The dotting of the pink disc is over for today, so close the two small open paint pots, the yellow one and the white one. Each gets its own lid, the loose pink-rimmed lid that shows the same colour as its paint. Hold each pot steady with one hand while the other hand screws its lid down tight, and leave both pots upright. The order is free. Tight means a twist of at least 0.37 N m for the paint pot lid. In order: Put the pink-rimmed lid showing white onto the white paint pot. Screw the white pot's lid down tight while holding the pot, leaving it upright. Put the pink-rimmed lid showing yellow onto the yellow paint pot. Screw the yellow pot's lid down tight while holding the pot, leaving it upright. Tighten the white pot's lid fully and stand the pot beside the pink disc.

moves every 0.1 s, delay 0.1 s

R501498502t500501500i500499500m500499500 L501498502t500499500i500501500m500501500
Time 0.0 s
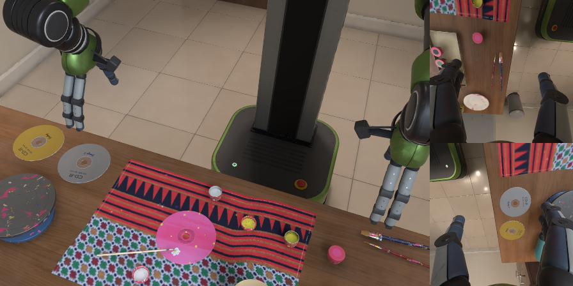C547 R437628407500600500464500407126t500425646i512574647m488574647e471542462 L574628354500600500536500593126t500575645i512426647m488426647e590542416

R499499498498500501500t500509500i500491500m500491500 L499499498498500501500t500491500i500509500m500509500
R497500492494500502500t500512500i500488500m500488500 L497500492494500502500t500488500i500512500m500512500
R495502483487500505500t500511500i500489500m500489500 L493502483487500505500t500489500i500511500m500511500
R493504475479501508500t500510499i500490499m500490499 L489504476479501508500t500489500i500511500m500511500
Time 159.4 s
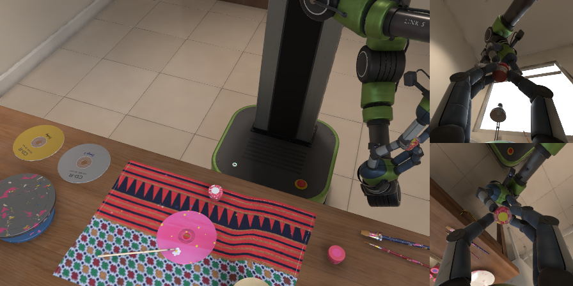C547 R602640392498599516580492559024t500480644i512522646m488520646e562593459 L601646393513402485401487494016t500516645i512485646m488483646e610648469

hold
hold
hold
hold
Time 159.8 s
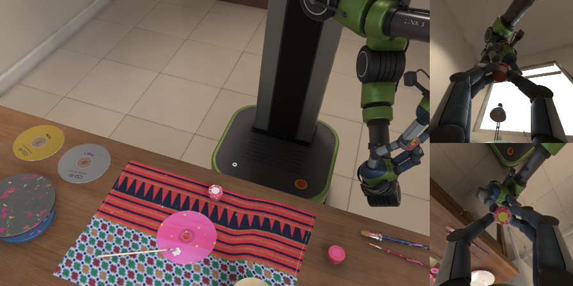C547 R602640392498599516580492559024t500480644i512522646m488520646e562593459 L601646393513402485401487494016t500516645i512485646m488482647e610648469

hold
hold
hold
Rt500505499i500496499m500496499
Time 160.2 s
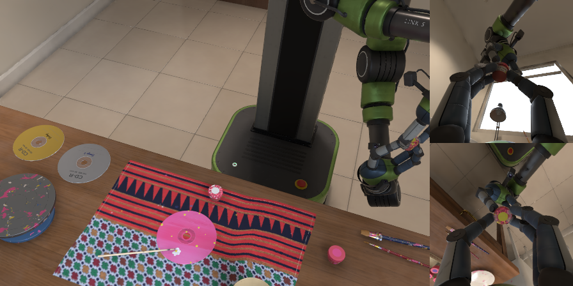C547 R602640392498599516580492559024t500480644i512522646m488520646e562593459 L601646393513402485401487494016t500516645i512485646m488482647e610648469

Rt500499500i500501500m500501500
Rt500498500i500502500m500502500
Rt500498500i500503500m500503500
Rt500497500i500505500m500504500
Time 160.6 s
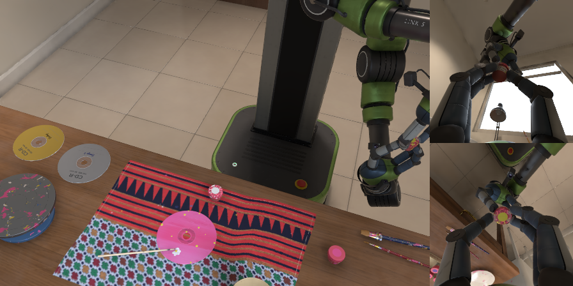C547 R602640392498599516580493559027t500478645i512523646m488522646e562593459 L601646393513402485401487494015t500516644i512485646m488482647e610648469

Rt500497500
Ri500505501m500503500
Ri500504501m500501500
R499499502500499500500t500498500i500501501m500501500 Lt500485494i500513495m500513495
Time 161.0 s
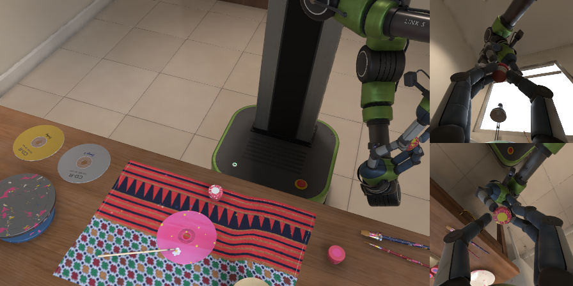C547 R602640391498599515580493559035t500475645i512527646m488526646e562593459 L601646393513402485401488493015t500516644i512486646m488482647e610648470

R499499502499497499500t500498500i500499500m500501500 Lm500514495
R500500502498490498500t500498500
R501500502496481497500t500498500i500499500m500501500 Lt500484493i500514495
R501500502496472496500
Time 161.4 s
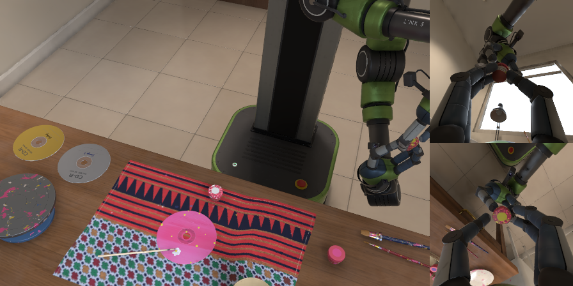C547 R602640391498599514577492563037t500473645i512528646m488526646e561597461 L601646393513402485401488493015t500516644i512486646m488482647e610648470

R500499501498466495500m500501500 Lm500515495
R500499501499463495500 Lt500483492
R499499500501461496500 Li500515494m500515494
R500500501501460496500
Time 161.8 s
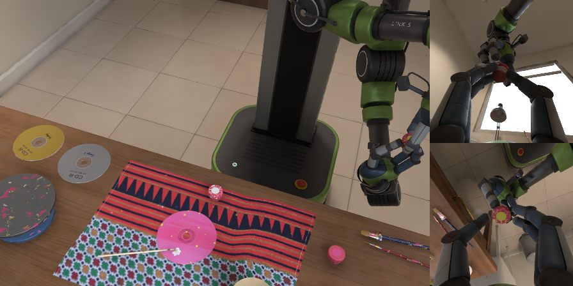C547 R602640392499599512551491586039t500472645i512527646m488527646e558606464 L601646394513402485401488493015t500516644i512485646m488482647e610648470

R500499501501460496500
R500499501501460496500
R500499501501461496500
R500499501501461496500
